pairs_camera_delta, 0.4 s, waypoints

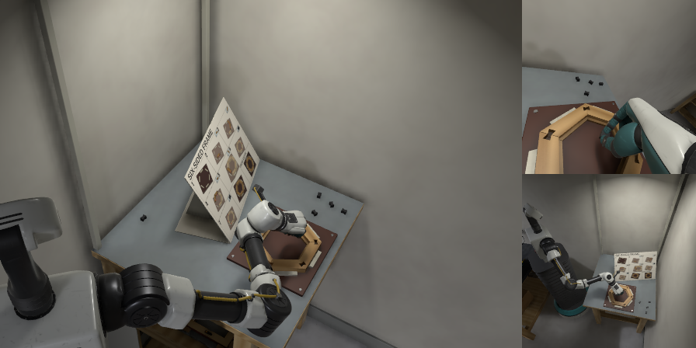R 90 178 1687, -7 52 85, 94 -27 23, 0, tips 15 37 124, 16 55 126, 6 45 63, -10 42 56, -22 42 51. Base. Camera 1390, 7 -71 -70

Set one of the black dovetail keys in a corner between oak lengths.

position x=+81 y=+1 z=+5 rotation rx=-1.4 ry=+8.8 rz=+13.8 thumb thumb_x=+1 thumb_y=+13 thumb_z=-4 index index_x=+2 index_y=-12 index_z=-4 middle middle_x=+0 middle_y=+0 middle_z=+0 ring ring_x=+0 ring_y=+0 ring_z=+0 little little_x=+1 little_y=+0 little_z=+0 | base forward=+0 left=+0 turn_left=+0.0
